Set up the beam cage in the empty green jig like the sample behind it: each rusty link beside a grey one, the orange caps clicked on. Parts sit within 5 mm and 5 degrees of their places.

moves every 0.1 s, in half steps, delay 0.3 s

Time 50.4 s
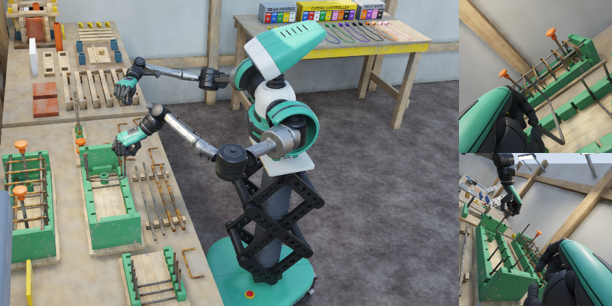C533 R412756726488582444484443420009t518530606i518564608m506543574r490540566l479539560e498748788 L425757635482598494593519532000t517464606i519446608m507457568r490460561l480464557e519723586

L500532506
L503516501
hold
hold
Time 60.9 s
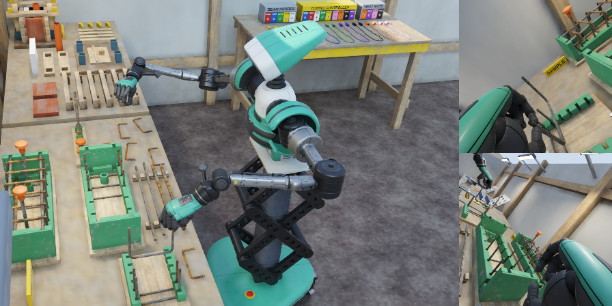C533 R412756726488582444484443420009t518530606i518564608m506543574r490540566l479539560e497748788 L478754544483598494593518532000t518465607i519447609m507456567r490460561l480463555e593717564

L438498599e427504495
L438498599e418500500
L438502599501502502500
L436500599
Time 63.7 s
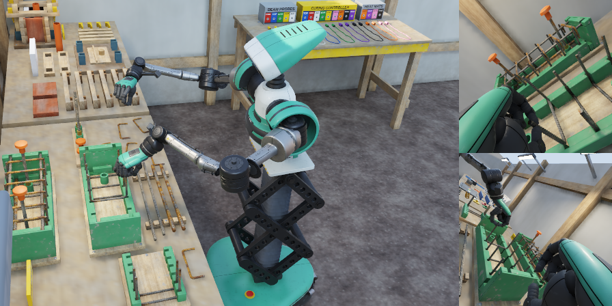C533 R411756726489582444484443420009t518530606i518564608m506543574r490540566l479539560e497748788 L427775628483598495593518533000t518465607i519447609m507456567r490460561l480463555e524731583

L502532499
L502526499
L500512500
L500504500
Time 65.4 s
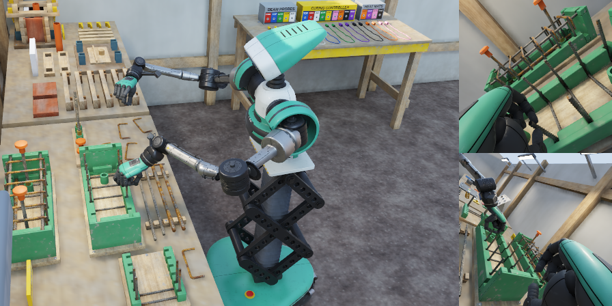C533 R411756726488582444484443420009t518530606i518564608m506543574r490540566l479539560e497748788 L427785628483598495593518533007t518470607i518441609m507456568r490460561l480463556e524735583

Lm499500502r500500502
hold
Li500501500
L500494500
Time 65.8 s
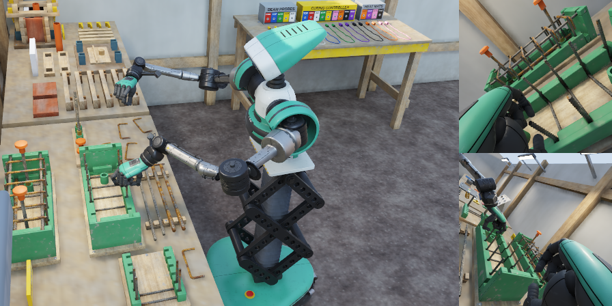C533 R411756726488582444484443420009t518530606i518564608m506543574r490540566l479539560e497748788 L427785628483598495593518533017t517475606i517431608m507456573r491459564l479462559e524735583

L500472500
L500448500
L503436497t501500500
L508436487e508468485
L523456461
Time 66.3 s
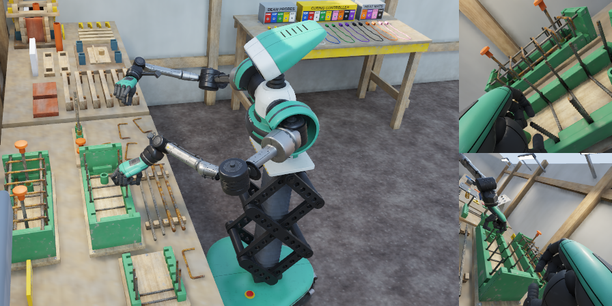C533 R411756726488582444484443420009t518530606i518564608m506543574r490540566l479539560e497748788 L427783628483598495592518534016t517475606i517432608m506457574r491459565l479461559e524734583

L537480433
L549496412
L554498402500502500500
L557498399e588488449
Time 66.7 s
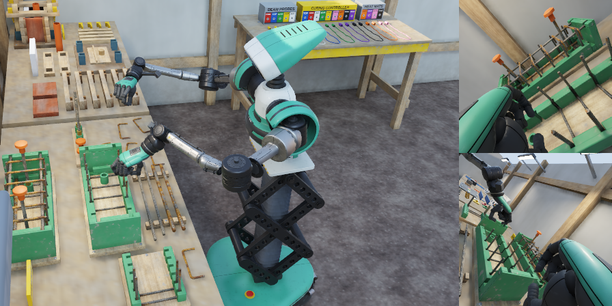C533 R411756727489582444484443420009t518530606i518564608m506543574r490540566l479539560e497748788 L429771625482598495593518533016t517475606i517432608m506457574r491459565l479461559e527729580

L557500401e589484458
L556498401e591484463
L556500401e588488473
L556500401e590488478
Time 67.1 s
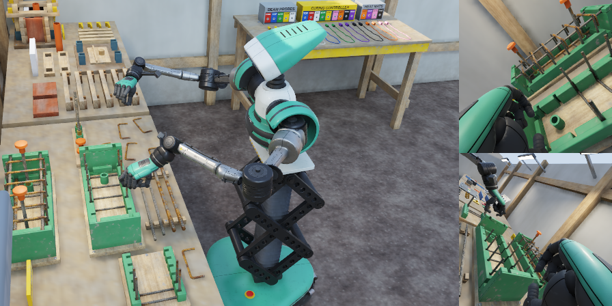C533 R411756726488582444484443420009t518530606i518564608m506543574r490540566l479539560e497748788 L440770605482598495593518533016t517475606i517432608m506457574r491459565l479461559e544728568

L557498401498500501500e590484485
L557500399e583486491
L555498399
L555498399
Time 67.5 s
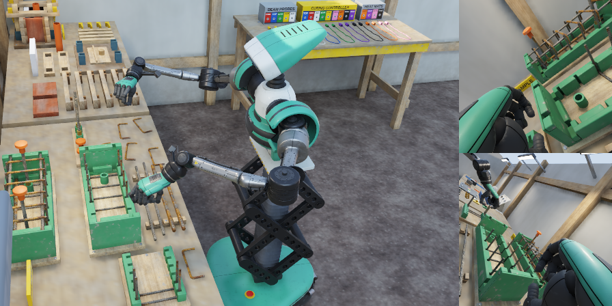C533 R411756726488582444484443420009t518530606i518564608m506543574r490540566l479539560e497748788 L452770585482598495593518532016t517475606i517432608m506457574r491459565l479461559e563725562

L557500399
L557498401
L556498401
L554500404498502501500
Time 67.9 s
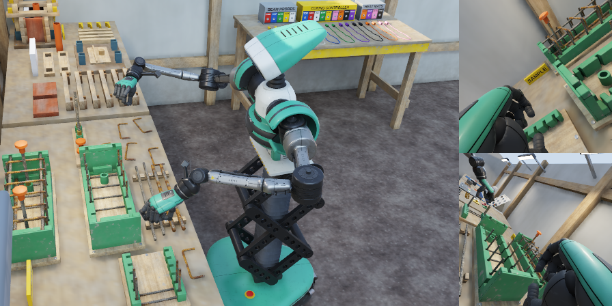C533 R412756726488582444484443420009t518530606i518564608m506543574r490540566l479539560e497748788 L464770564482598494593519532016t517475606i517432608m506457574r491459565l479461559e580722561

L550502409
L541510427e522500503
L530522450e513504502
L515530474e503504501
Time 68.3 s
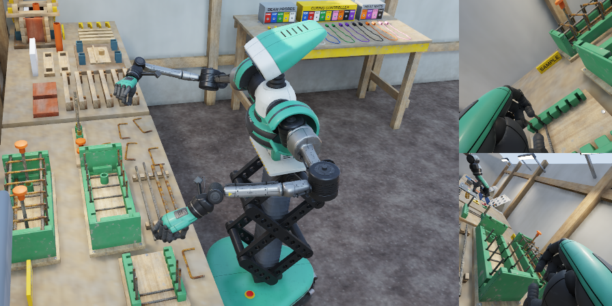C533 R412756726488582444484443420009t518530606i518564608m506543574r490540566l479539560e497748788 L476770543482598494593519531016t517475606i517432608m506457574r491459565l479461559e591718563

L504530492e496500499
L501522502e495502497
Le498500501
hold
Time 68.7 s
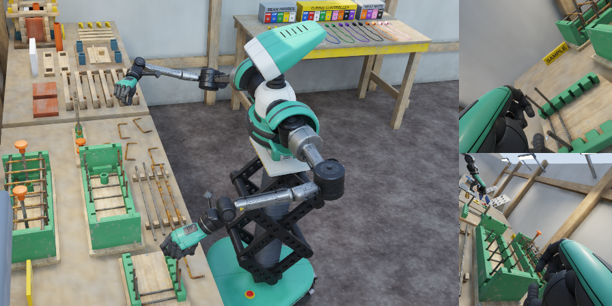C533 R412756726488582444484443420009t518530606i518564608m506543574r490540566l479539560e497748788 L483774532481598494593520531016t517475606i517432608m506457574r491459565l479461559e595718564

hold
L499512503t500497500i501503500
L497526505t500495500i501505500
L499532504i501505500
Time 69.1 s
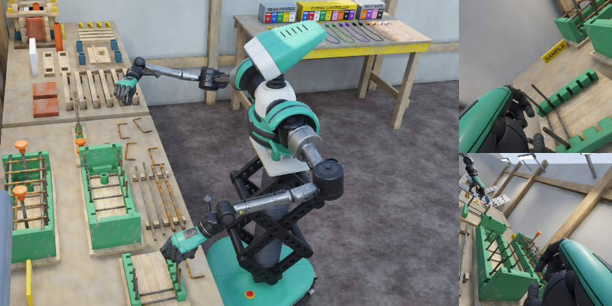C533 R411756726488582444484443420009t518530606i518564608m506543574r490540566l479539560e497748788 L483777532482598494593519531016t517475606i517432608m506457574r491459565l479461559e594718564

L501528502t500497500i500505500
L500524500t500498500i500505500
L500520500t500498500i500505500
L501512502t500498500i501506500
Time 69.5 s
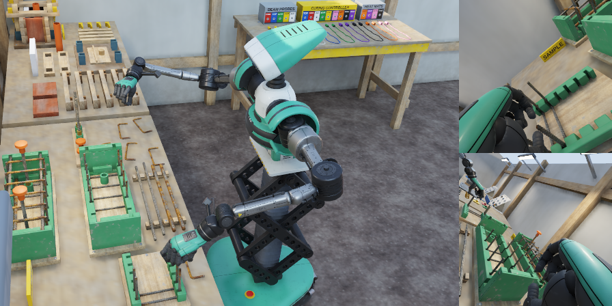C533 R411756726488582444484443420009t518530606i518564608m506543574r490540566l479539560e497748788 L483781532482598494593519531010t517471606i518436608m506457574r491459565l479461559e593719564

Lt500497500i501506499
Lt500496500i501506499
Lt500496500i500505499
Lt500499500i500501500
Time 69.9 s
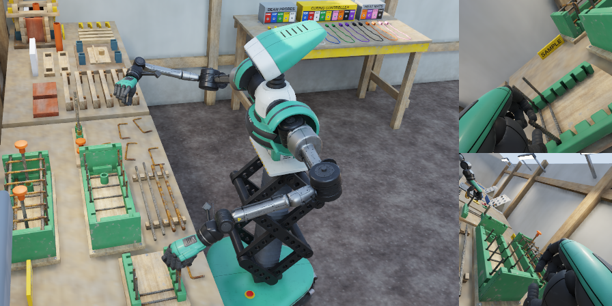C533 R412756726488582444484443420009t518530606i518564608m506543574r490540566l479539560e497748788 L483786532482598494593519531004t517468606i518441609m506457574r491459565l479461559e592719563

Lt501493496i501507495m500500499r500500499l500499499
Lt502485490i503515489m500500497r499500497l500500498
Lt503479486i505520484l500500497
Lt503480487m500500497r500500497l501500497
L500498500t503479486i505521485m500500497r500500497
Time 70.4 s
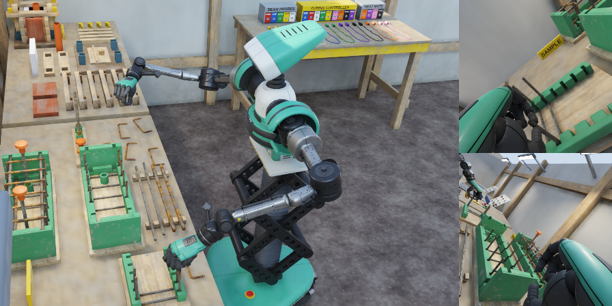C533 R412756726488582444484443420009t518530606i518564608m506543574r490540566l479539560e497748788 L483786533482598494593519531000t517465606i519446608m506457573r491459565l479461559e592719563

Ll503503501
hold
Lt503478485i505520484
hold
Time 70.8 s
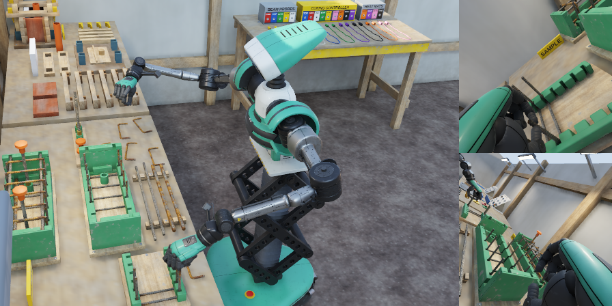C533 R411756726488582444484443420009t518530606i518564608m506543574r490540566l479539560e497748788 L483786532482598494593519531000t518464606i519446608m506457570r490459561l479461556e592719563

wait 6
L500480500
L500460500500498500500
L500444500
L500434500500500500500
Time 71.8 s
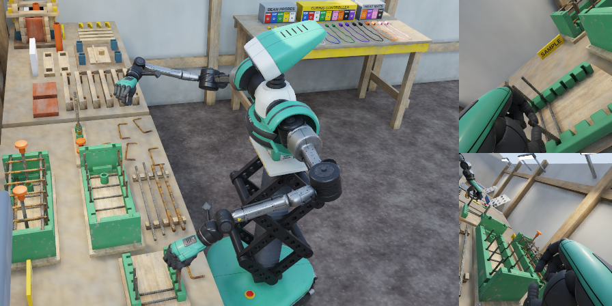C533 R411756726488582444484443420009t518530606i518564608m506543574r490540566l479539560e497748788 L483785532482598494593519531000t517464607i519447608m506457568r490459561l481464557e593719563

L498416501
L497402503
L491398511
L483404525
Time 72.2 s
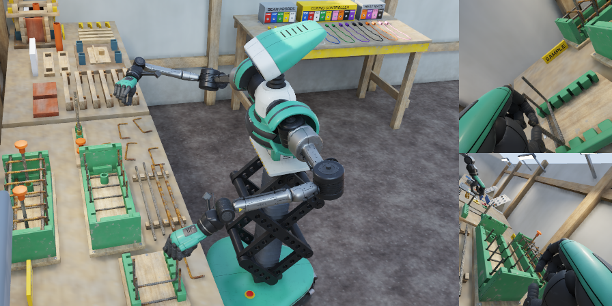C533 R411756726488582444484443420009t518530606i518564608m506543574r490540566l479539560e497748788 L483773532482598494593519532000t517464607i519447608m506457568r490459561l481464557e594718564

L467426547
L453452568
L443478582
L438492591
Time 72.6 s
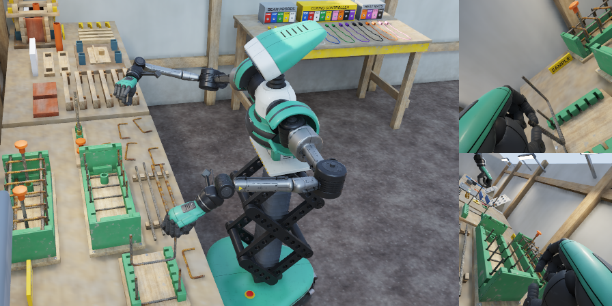C533 R412756726488582444484443420009t518530606i518564608m506543574r490540566l479539560e497748788 L479752538482598494593519531000t517464607i519447608m506457568r490459561l481464557e593717564

L438500592
L438500592e432506493
L438500592e430504498
L438496592501500502500e423504503
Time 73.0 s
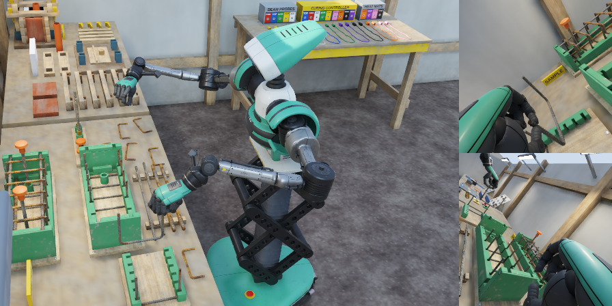C533 R411756726488582444484443420009t518530606i518564608m506543574r490540566l479539560e497748788 L468749553483598494593519532000t517464607i519447608m506457568r490459561l481464557e585719562

L439500594e422506507
L438500592e416504513
L440502592
L442508591
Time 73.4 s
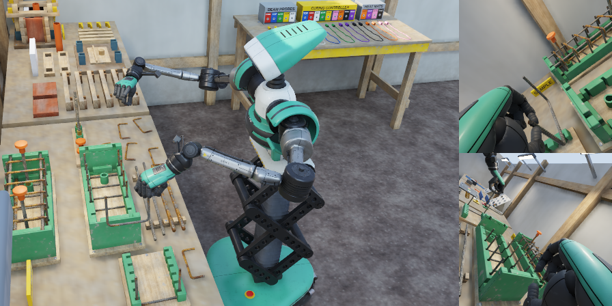C533 R411756726488582444484443420009t518530606i518564608m506543574r490540566l479539560e497748788 L453749575482598494593518532000t517464607i519447608m506457568r490459561l481464557e566720562

L448524591
L456540589
L467556583e444516527
L474562574501502502500
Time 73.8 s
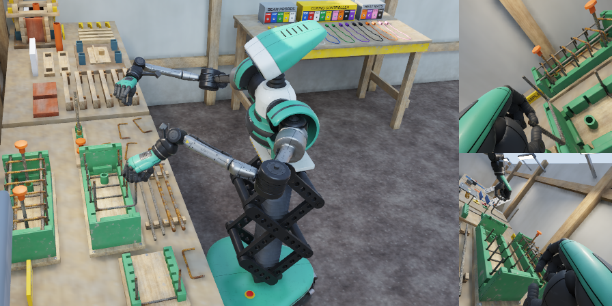C533 R411756726489582444484443420009t518530606i518564608m506543574r490540566l479539560e498748788 L442750592482598494593519532000t517464607i519447608m506457568r490459561l481464557e552721565

L483560556
L488554540
L494544521
L500530506
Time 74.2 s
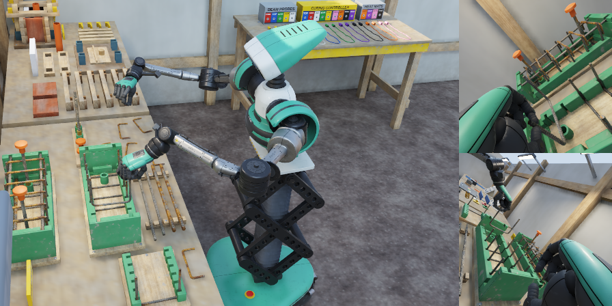C533 R411756726488582444484443420009t518530606i518564608m506543574r490540566l479539560e497748788 L434763608482598495593518531000t517464607i519447608m506457568r490459561l481464557e539725571

L502514499
hold
hold
L500506500502496499500
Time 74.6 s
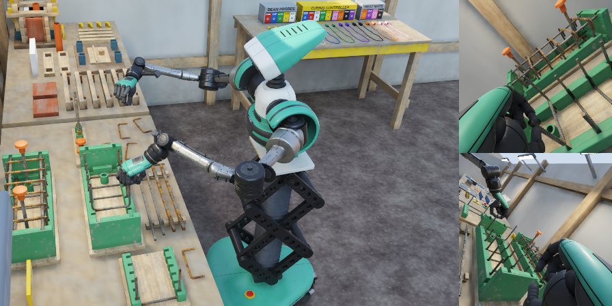C533 R411756726488582444484443420009t518530606i518564608m506543574r490540566l479539560e497748788 L433771612482598495593519531000t517464607i519447608m506457568r490459561l481464557e536729573

L497512499502492499500
L498516501502494499500
L500516500
L502520499500500500500
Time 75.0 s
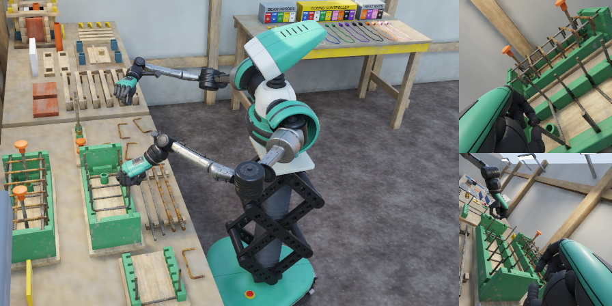C533 R411756726488582444484443420009t518530606i518564608m506543574r490540566l479539560e497748788 L433772612483598495593518533000t517464607i519447608m506457568r490459561l481464557e536730573

L500526500
L501534502e497506503
L501538502
L500532500
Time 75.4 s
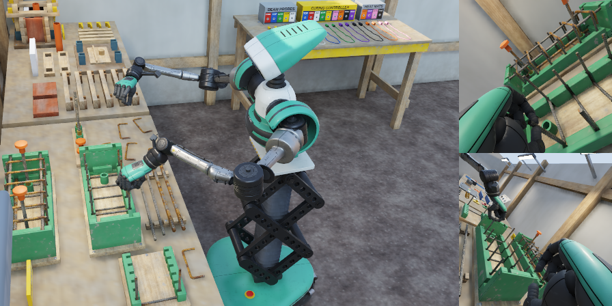C533 R411756726488582444484443420009t518530606i518564608m506543574r490540566l479539560e497748788 L433777611483598495592517535000t517464607i519447608m506457568r490459561l481464557e535732574

L503528501
L502514499
hold
L500500500
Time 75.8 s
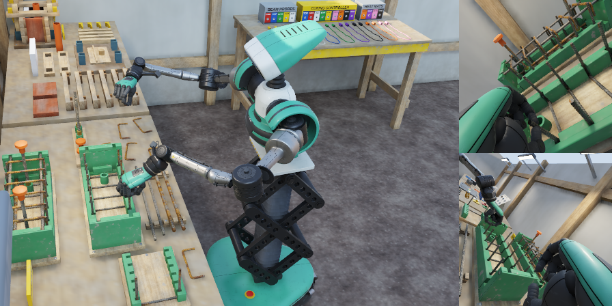C533 R411756726489582444484443420009t518530606i518564608m506543574r490540566l479539560e497748788 L432784612483598495592517535000t517464607i519447608m506457568r490459561l481464557e535734575

hold
Lt503483489i504516488l499500500
Lt501494497i501506497l499500500
Lt500501500i500499500l501500500
Lt500502500l501500500
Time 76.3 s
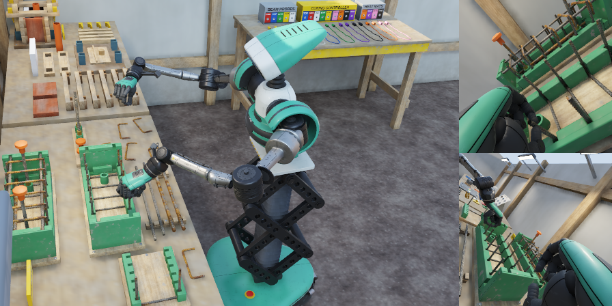C533 R411756726488582444484443420009t518530606i518564608m506543574r490540566l479539560e497748788 L433785612483598495592517535000t517464607i519447608m506457568r490459561l480464557e535735575

Lt500502500i500498500
Lt500502500i500498500
Lt500505500i499493500m500500501r500500501l501499501
Lt500509501i498488499m500500502r500500502l500499501
Lt500508500i499489499m500500504r500499503
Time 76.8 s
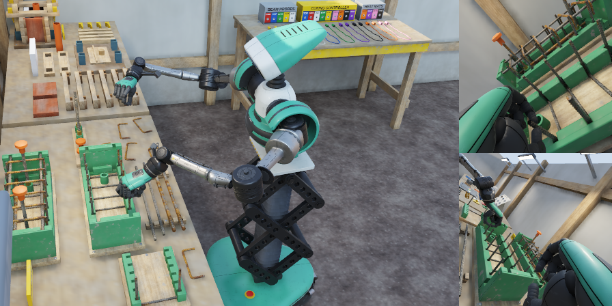C533 R411756726488582444484443420009t518530606i518564608m506543574r490540566l479539560e497748788 L433785612483598495592518535001t517467607i519445609m506457568r490459560l480464557e535735575

Lt500503499m500500504r500500503l500499500
Lt500500499i500498500m500500503l500499500
Lr500500502
Lm500500501r500500502l500499501
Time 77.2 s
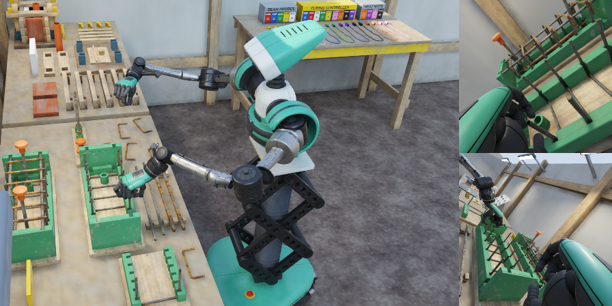C533 R411756726488582444484443420009t518530606i518564608m506543574r490540566l479539560e497748788 L433785612483598495592518535016t517475607i517432608m506457572r490459563l479463558e535735575

hold
L500496500r500501501
L500476500l500499501
L500452500
L501436497
L505432490
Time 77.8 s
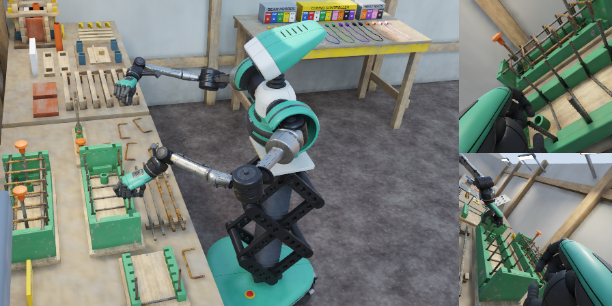C533 R411756726488582444484443420009t518530606i518564608m506543574r490540566l479539560e497748788 L433785612483598495592518535015t517475606i517432608m506457574r490460566l479462559e535735575

L519452468
L532476445e545482470
L544494424e567482461
L552498411500502500500
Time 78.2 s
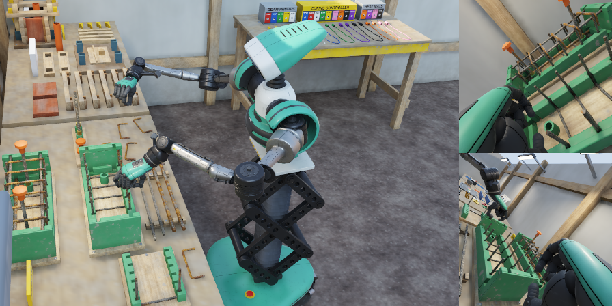C533 R411756726488582444484443420009t518530606i518564608m506543574r490540566l479539560e497748788 L433772610483598495592518535015t517475606i517432608m506457574r490460566l479461559e536731574

L555498406
L555498406
L555498406
L555500406498502501500
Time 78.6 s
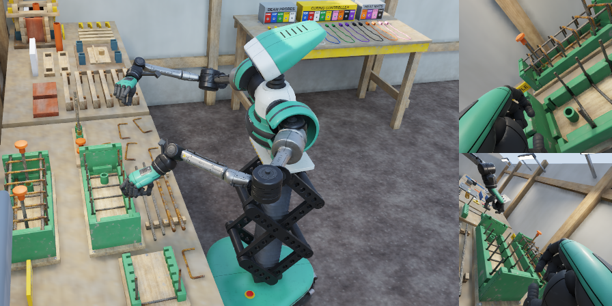C533 R411756726489582444484443420009t518530606i518564608m506543574r490540566l479539560e497748788 L443771594483598495592518534015t517475606i517432608m506457574r490460566l479461559e549727566

L555498406
L556500408
L555500406
L555500406
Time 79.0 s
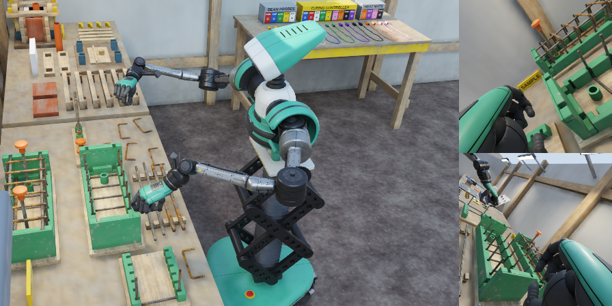C533 R411756726488582444484443420009t518530606i518564608m506543574r490540566l479539560e497748788 L456770572482598494593519533015t517475606i517432608m506457574r490460566l479461559e571724561

L555498406
L555498406498502501500
L555498406
L555500406
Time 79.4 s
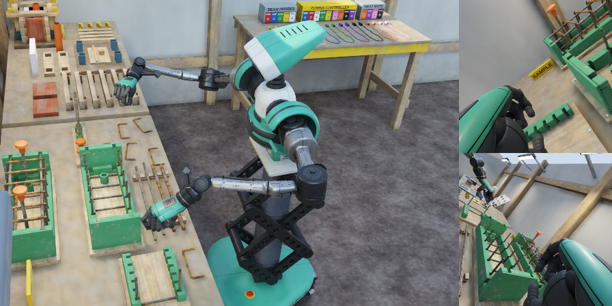C533 R412756726488582444484443420009t518530606i518564608m506543574r490540566l479539560e497748788 L468771552482598495593518533015t517475606i517432608m506457574r490460566l479461559e584721562

L552500411
L547502419
L536512437
L525524456497500499500
